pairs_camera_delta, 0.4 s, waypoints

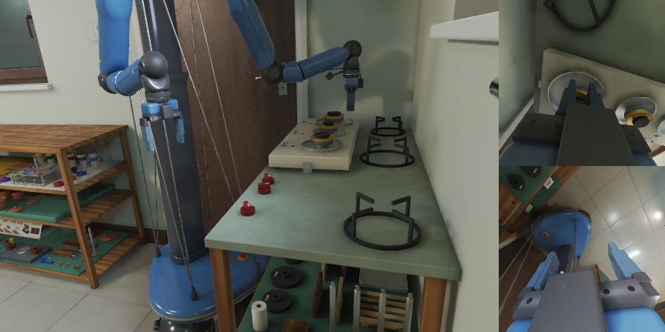R -251 -70 1047, 7 94 32, -73 27 -63, 94. L 414 -241 1442, 7 94 33, -21 33 -92, 24. Base. Camera 384, -7 -94 -32

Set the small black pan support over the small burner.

R: position x=-1 y=+0 z=+0 | L: position x=+64 y=+8 z=-16 rotation rx=-1.8 ry=-23.5 rz=-8.0 | base forward=+0 left=+0 turn_left=+0.0
